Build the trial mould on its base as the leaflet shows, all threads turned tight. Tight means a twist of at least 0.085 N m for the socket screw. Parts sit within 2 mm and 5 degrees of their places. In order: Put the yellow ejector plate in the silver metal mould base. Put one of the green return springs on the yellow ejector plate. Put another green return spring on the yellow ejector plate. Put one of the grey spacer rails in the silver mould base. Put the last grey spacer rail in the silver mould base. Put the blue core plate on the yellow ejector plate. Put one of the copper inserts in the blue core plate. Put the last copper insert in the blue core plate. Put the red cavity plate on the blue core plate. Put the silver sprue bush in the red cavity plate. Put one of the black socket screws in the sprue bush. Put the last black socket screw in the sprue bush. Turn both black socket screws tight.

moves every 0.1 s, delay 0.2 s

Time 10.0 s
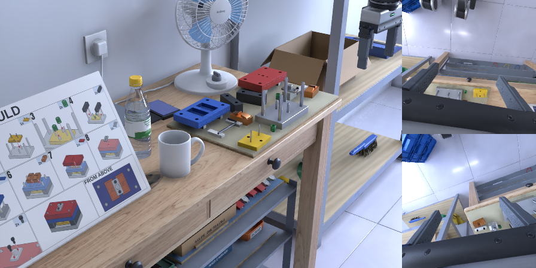C526 R623628647500600500430500429110e691584668 L601617579500600500430500428110e597557507

hold
B501500503
B505500511
B510500522
B516500533
R499500500 B521501543
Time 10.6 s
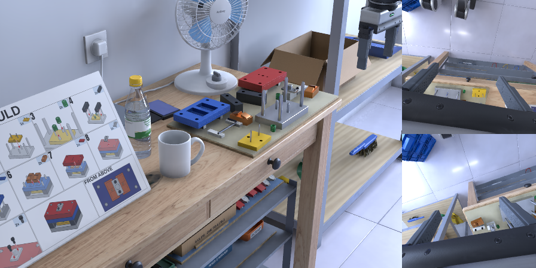C526 R618628646500600500432500427110e686584669 L599617578500600500433500426110e597557505

R499500499 L499500499 B525501552
B528502560
B531502567
R499500500 B533502572
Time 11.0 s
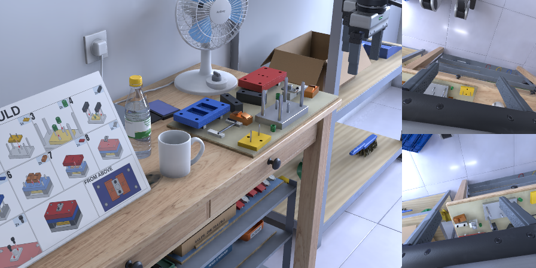C526 R598628639500600500444500417110e661583672 L589617568500600500445500417110e599558497

B535502576
B536503578
B537503578
B536503577
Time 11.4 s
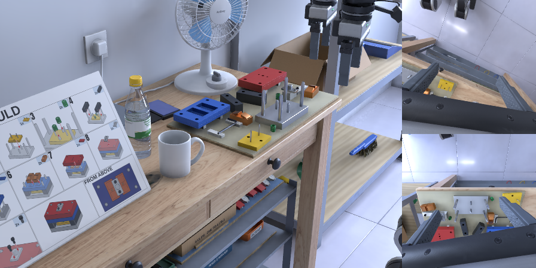C526 R570628623500600500464500407110e624583669 L578617552500600500465500406110e603558485

B535502575
B533502571
B531502565
B527502558
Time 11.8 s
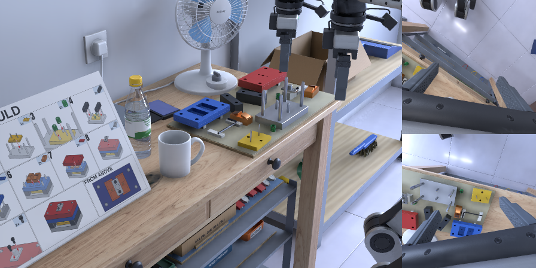C526 R547628601500600500486500401110e589583659 L570617534500600500487500401110e611558474

B523501550
B519501541
R501500501 B514500531
L500500501 B509500520
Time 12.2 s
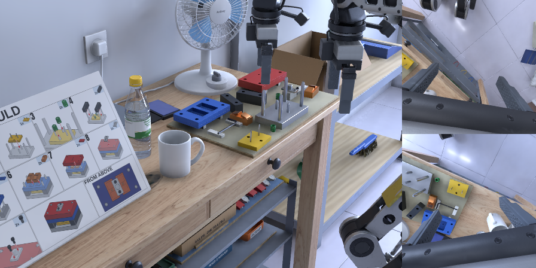C526 R534628584500600500502500400110e567583647 L568617521500600500503500400110e617558468

B504500509
R500500501
R500500501
hold
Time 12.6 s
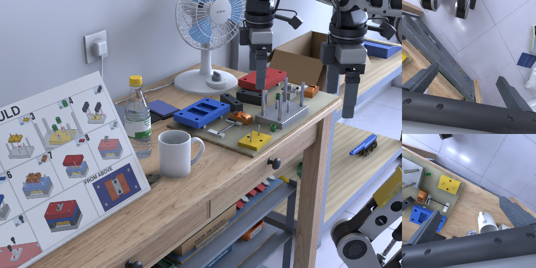C526 R532628579500600500506500400110e562584644 L567617518500600500506500400110e618557467

hold
hold
R500503502500507500464
R501507505500515500500
R501511508500522500500
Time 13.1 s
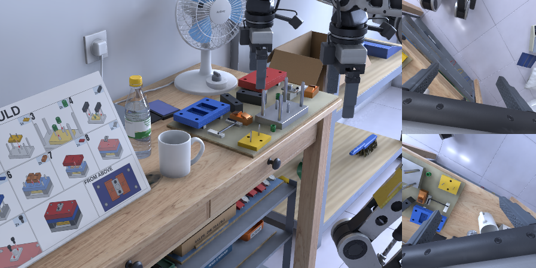C526 R532628580500600500505500400110e562584645 L567617518500600500506500400110e618557467

R501514509500528500500
R501515510500531500500
R502515510500531500500
R502515510500531500500
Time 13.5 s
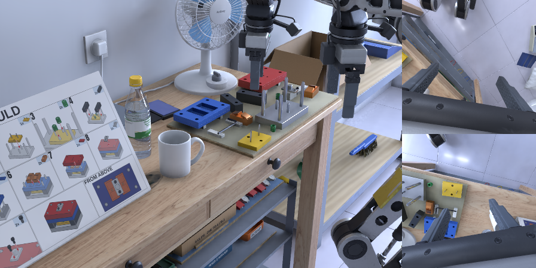C526 R532633583500600500469500405074e562586649 L567617518500600500506500400110e618557467

R501515510500531500500
R501514510500531500500
R501514510500531500500
R501515510500532500500e503500509
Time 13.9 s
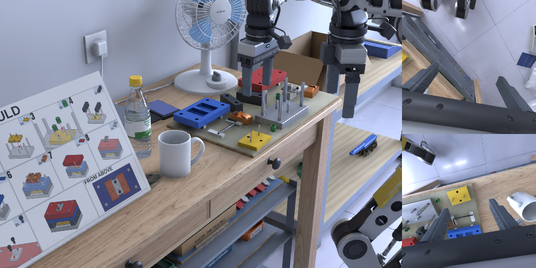C526 R533640587500600500429500429074e563588654 L567617518500600500506500400110e618557467

R502515510500532500500
R502514510500531500500
R501515510500531500500
R501515510500531500500
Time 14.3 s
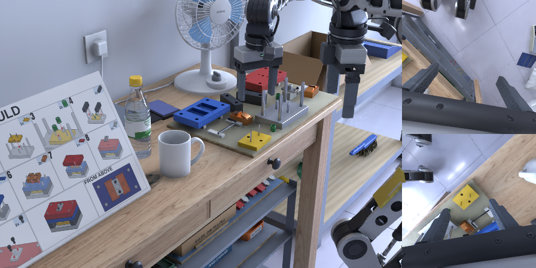C526 R533646592500600500405500470074e564589658 L567617518500600500506500400110e618557467

R502515510500531500500
R502514510500531500500
R501515510500531500500
R501520509500529500500
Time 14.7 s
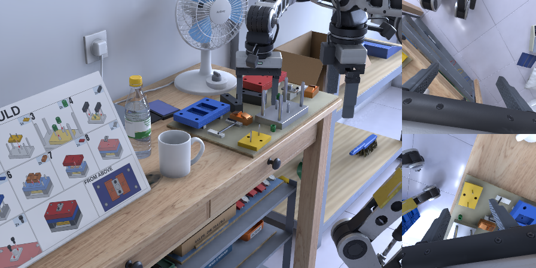C526 R534653596500600500401500516074e565591661 L567617518500600500506500400110e618557467

R501525508500524500500
R501524505500515500500
R501519502500506500500
R500511500
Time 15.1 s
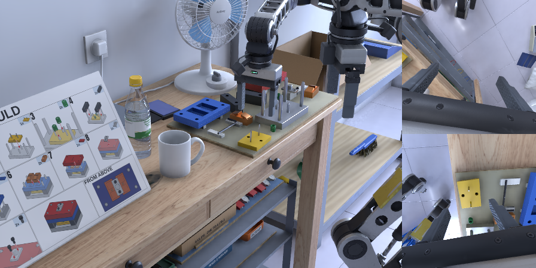C526 R534662600500600500415500553074e566595664 L567617518500600500506500400110e618557467

R500504500500500500500
hold
hold
R499508499
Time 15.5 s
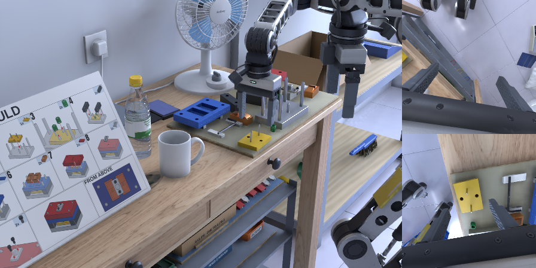C526 R534666600500600500417500555074e565596664 L567617518500600500506500400110e618557467

R499518499
R499526500e497509495
R500528500500501500500
R500524500
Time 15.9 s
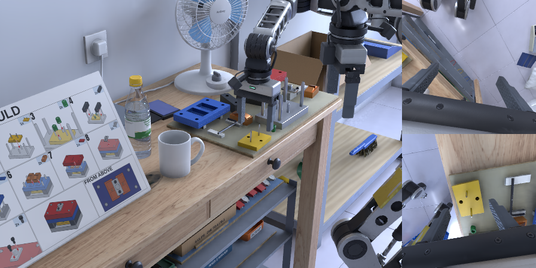C526 R534673600500600500416500555074e565599663 L567617518500600500506500400110e618557467

R500519500
R500511500
R500504500
hold
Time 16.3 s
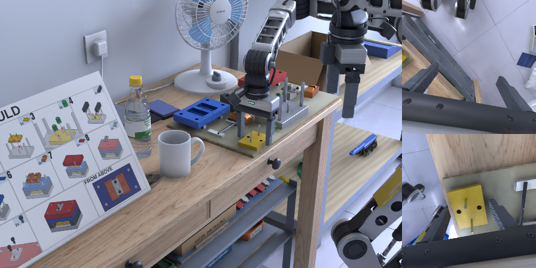C526 R534681600500600500417500556074e564603661 L567617518500600500506500400110e618558467

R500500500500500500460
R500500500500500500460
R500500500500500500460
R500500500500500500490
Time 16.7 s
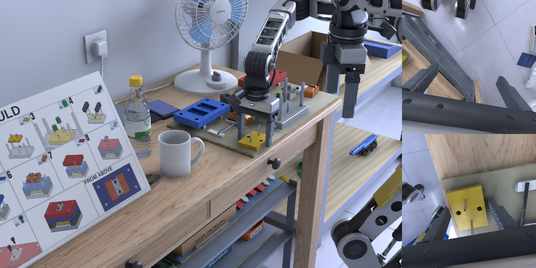C526 R534681600500600500417500556057e564603661 L567617518500600500506500400110e618558467

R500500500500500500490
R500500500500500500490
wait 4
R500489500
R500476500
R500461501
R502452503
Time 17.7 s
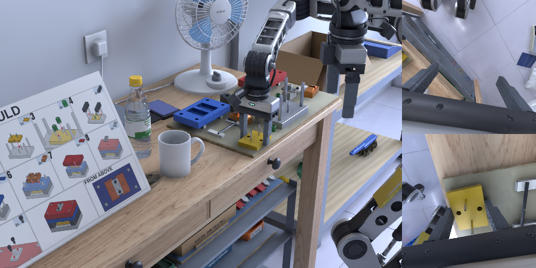C526 R534678600500600500417500556058e564601662 L567617518500600500506500400110e618558467

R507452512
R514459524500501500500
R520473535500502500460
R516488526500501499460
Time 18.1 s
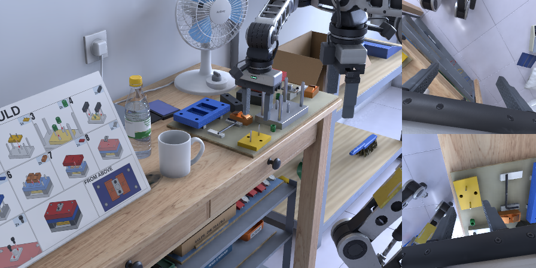C526 R536659604500600500417500556048e569592670 L567617518500600500506500400110e618558467

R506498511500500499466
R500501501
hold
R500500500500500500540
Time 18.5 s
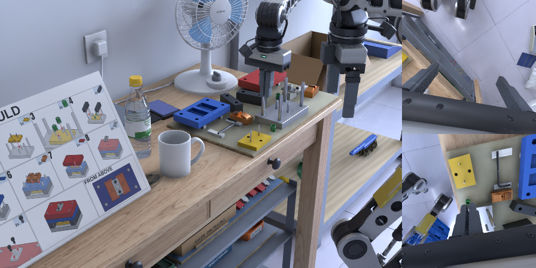C526 R541654613500600500418500557000e574591677 L567617518500600500506500400110e618558467

R497502495500500500540
R491507486500500500540
R486515477500499500540
R484523472500499500534
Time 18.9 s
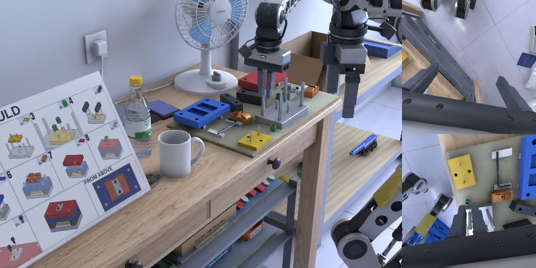C526 R540654611500600500418500557040e572592674 L567617518500600500506500400110e618557467

R487526477
R493524488
R498516497
hold
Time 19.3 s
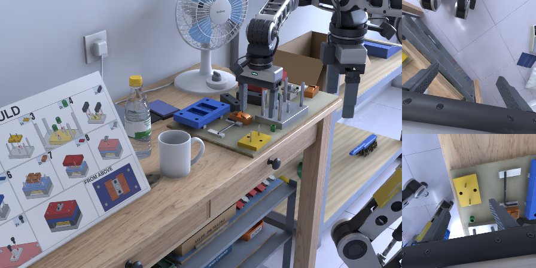C526 R534664601500600500417500556074e566597664 L567617518500600500506500400110e618557467

R500501500
hold
hold
R500505500
R500513499
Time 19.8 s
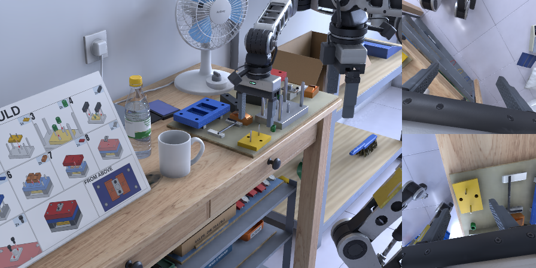C526 R534667601500600500417500556074e566597664 L567617518500600500506500400110e618557467

R499521499
R499526499
R500525500
R501520500
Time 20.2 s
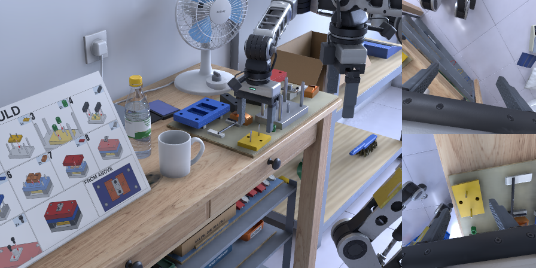C526 R534673600500600500417500556074e565602663 L567617518500600500506500400110e618558467

R500513500
R499506500
R500502500
hold
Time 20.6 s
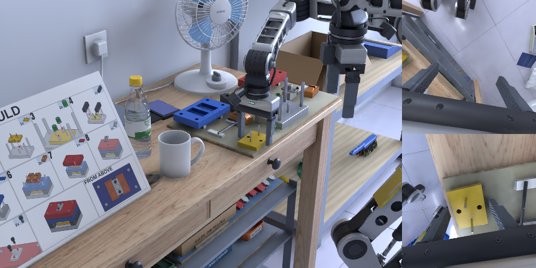C526 R534681600500600500417500556074e565605662 L567617518500600500506500400110e618558467

R500500500500500500460
R500500500500500500460
R500500500500500500460
R500500500500500500490
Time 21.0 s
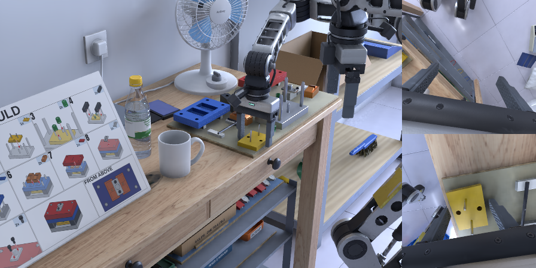C526 R534681600500600500417500556057e565605662 L567617518500600500506500400110e618558467

R500500500500500500490
R500500500500500500490
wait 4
R500489500
R500475500
R500460500e502478503
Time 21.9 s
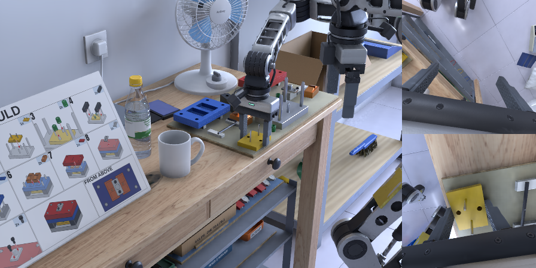C526 R534680600500600500417500556058e565604662 L567617518500600500506500400110e618558467

R502452502e504473505
R507451512
R514458524500501500500
R521472536500502500500
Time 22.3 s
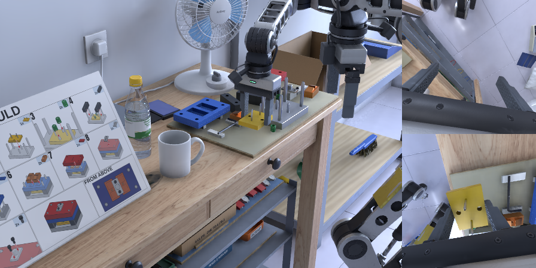C526 R535661602500600500417500556058e567594666 L567617518500600500506500400110e618557467

R525485543
R527492547501502499500
R527495548501502499500
R527500547500502499500
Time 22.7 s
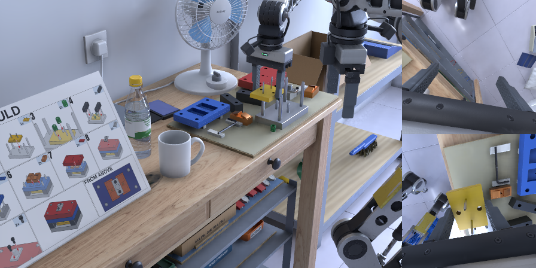C526 R545652620499600500419500558058e580592684 L567617518500600500506500400110e618557467

R526507545500502500500
R520522534
R513536521
R506534510e508508505
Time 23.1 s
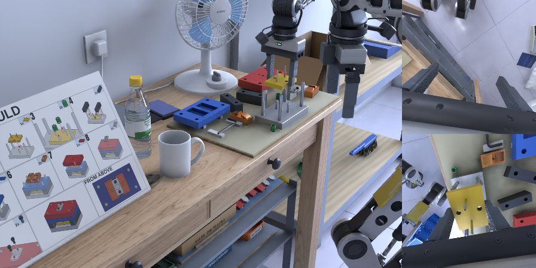C526 R556656638499600499420500560058e597597698 L568617518500600500506500400110e618557467

R502524503
R500512500500501500500
hold
R499499500500500500500
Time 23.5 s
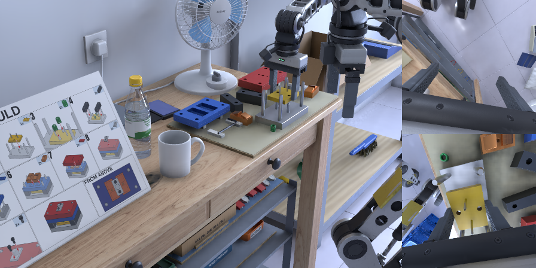C526 R557667641500600500420500561058e599599699 L567617518500600500506500400110e618557467

hold
hold
R500502499
R500505499
R500507499
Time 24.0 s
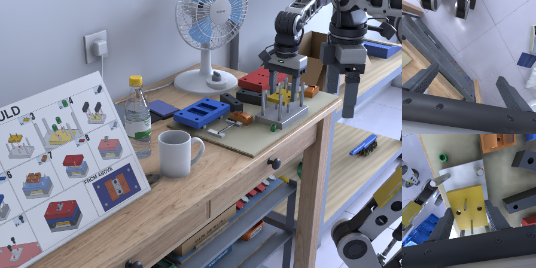C526 R557668641500600500420500561058e598599699 L567617518500600500506500400110e618557467

R500508500500500499500
R501510500
R500512500
R500512500
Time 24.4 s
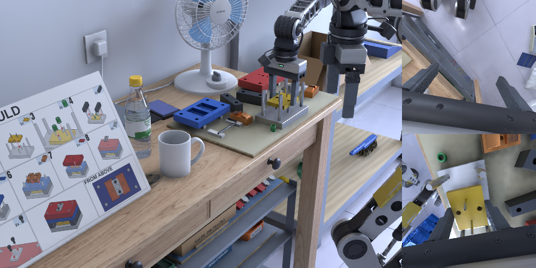C526 R557671641501600500420501561058e597601698 L567617518500600500506500400110e618557467

R500510500
R500506500
R500504500
hold
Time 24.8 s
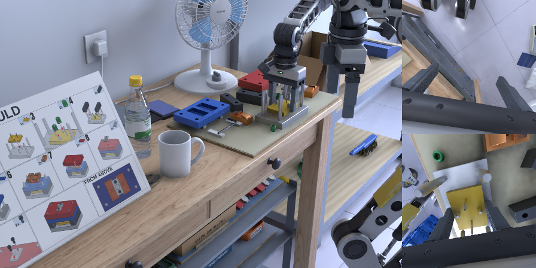C526 R557676641501600500420501561058e597602698 L567617518500600500506500400110e618557467

hold
R500500500500500500510
R500500500500500500508
hold
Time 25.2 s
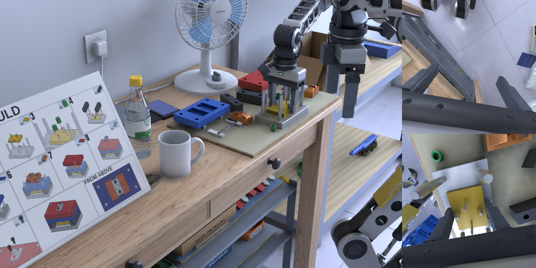C526 R557676641500600500420500561062e597602698 L567617518500600500506500400110e618557467

hold
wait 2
R500490500
R500478500
R500465503
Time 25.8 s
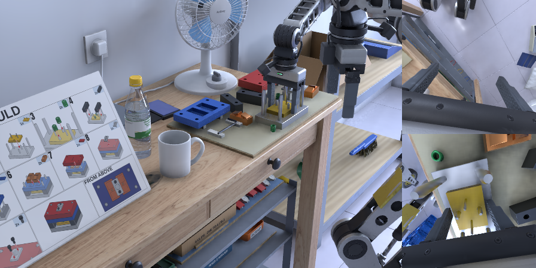C526 R557675641501600500420501561066e597602698 L567617518500600500506500400110e618557467

R500458509
R500461523
R501470537500500500460
R501482546500500500460
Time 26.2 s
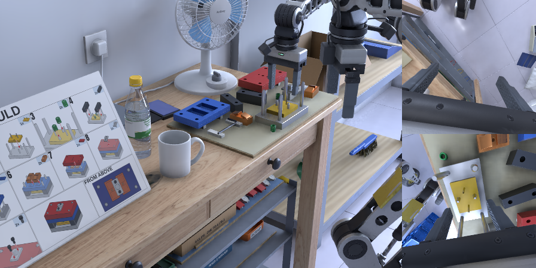C526 R557659646500600500420500561066e603599701 L567617518500600500506500400110e618557467

R500492550500500500460
R501508547501500500490
R501523539
R500536524
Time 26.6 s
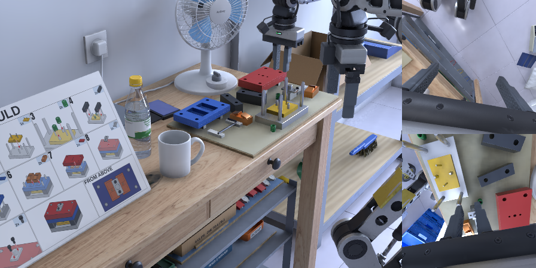C526 R557655666500600499420500561020e617601706 L567617518500600500506500400110e618557467

R500542510
R500535502
R500523500
R500511500
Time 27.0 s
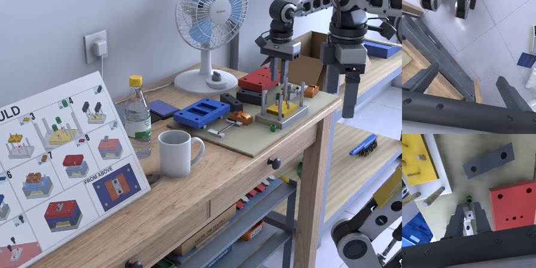C526 R557671672500600500420500561020e619604706 L567617518500600500506500400110e618557467

R500504500
hold
hold
R500507499
R500514499
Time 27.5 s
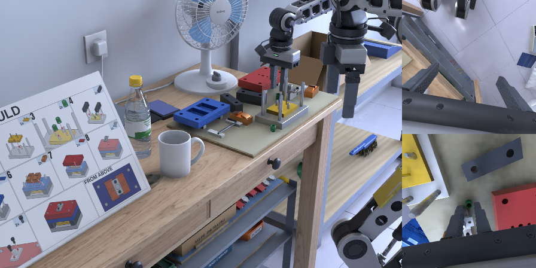C526 R557674673500600500420500561020e619604706 L567617518500600500506500400110e618557467

R500516499
R500513500
R501508500
R500504500
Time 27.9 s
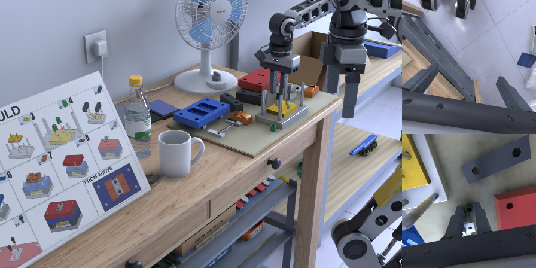C526 R557679672500600500420500561020e617604706 L567617518500600500506500400110e618557467

R500501500
hold
R500499500500500500479
hold
